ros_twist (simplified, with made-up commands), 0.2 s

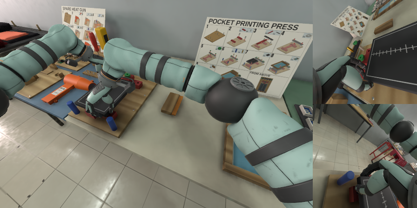R 470 215 930, -1 1 -100, -46 89 1, 27, tips 14 20 104, 20 55 104, 7 64 106. L 683 276 929, 0 1 -100, -46 89 1, 24, tips 11 -22 104, 19 -63 106, 4 -53 103. Base. Head 4 32. Camera 222 9 1251, 68 6 -73, 7 -100 -2

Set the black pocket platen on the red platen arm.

right_twist: {linear: {x: 0.000, y: -0.001, z: -0.022}, angular: {x: 0.00, y: 0.00, z: 0.00}}
right_gripper: {position: 0.012}
right_thumb: {thumb_x: 0.000, thumb_y: 0.000, thumb_z: 0.000}
right_index: {index_x: 0.000, index_y: 0.000, index_z: 0.000}
right_middle: {middle_x: 0.000, middle_y: 0.000, middle_z: 0.000}
left_twist: {linear: {x: 0.000, y: -0.001, z: -0.021}, angular: {x: 0.00, y: 0.00, z: 0.00}}
left_gripper: {position: 0.009}
left_thumb: {thumb_x: 0.000, thumb_y: 0.000, thumb_z: 0.000}
left_index: {index_x: 0.000, index_y: 0.000, index_z: 0.000}
left_middle: {middle_x: 0.000, middle_y: 0.000, middle_z: 0.000}
cmd_vel: {linear: {x: 0.000, y: 0.000}, angular: {z: 0.00}}
head: {pan: 0.00, tilt: 0.00}
